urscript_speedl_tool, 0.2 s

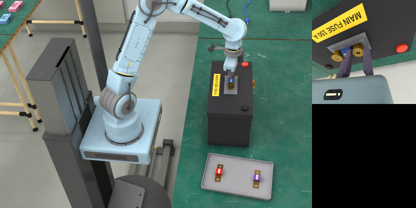R 222 994 1259, 0 100 0, 33 0 95, 26. Base. Camera 1222, -6 67 74, 100 9 0

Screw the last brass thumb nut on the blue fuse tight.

speedl(in_tool([-0.031, -0.007, 0.003, 0.02, 0.01, 2.22]), a=5)
rq_move(255)
set_base([0.000, 0.000, 0.00])
